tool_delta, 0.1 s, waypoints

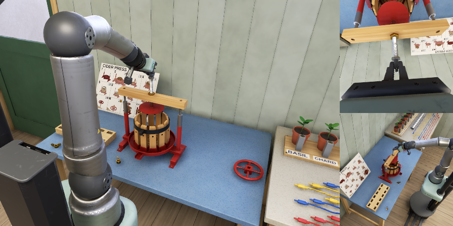R -76 409 1027, 31 64 70, -92 1 40, 12. Base. Camera 832, 1 51 86, 100 -2 0

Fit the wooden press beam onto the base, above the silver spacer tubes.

R498500497500499500489 B500500499
